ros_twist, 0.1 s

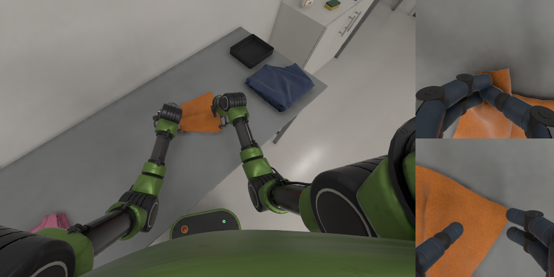R 585 -157 59, 0 4 -100, -94 -35 -1, 47, tips 0 -33 145, 12 32 147, -12 32 146. L 597 55 52, 7 0 -100, 100 5 7, 0, tips 0 3 140, 12 -1 142, -12 -7 145. Base. Camera 95 -12 883, 43 -8 -90, -18 -98 0

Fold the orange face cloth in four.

right_twist: {linear: {x: 0.016, y: 0.031, z: -0.066}, angular: {x: 0.00, y: -0.05, z: 0.00}}
right_gripper: {position: 0.047}
right_thumb: {thumb_x: 0.000, thumb_y: 0.000, thumb_z: 0.000}
right_index: {index_x: 0.000, index_y: 0.000, index_z: 0.000}
right_middle: {middle_x: 0.000, middle_y: 0.000, middle_z: 0.000}
left_twist: {linear: {x: 0.000, y: 0.000, z: 0.000}, angular: {x: 0.00, y: 0.00, z: 0.00}}
left_gripper: {position: 0.000}
left_thumb: {thumb_x: 0.000, thumb_y: 0.000, thumb_z: 0.000}
left_index: {index_x: 0.000, index_y: 0.000, index_z: 0.000}
left_middle: {middle_x: 0.000, middle_y: 0.000, middle_z: 0.000}
cmd_vel: {linear: {x: 0.000, y: 0.000}, angular: {z: 0.00}}
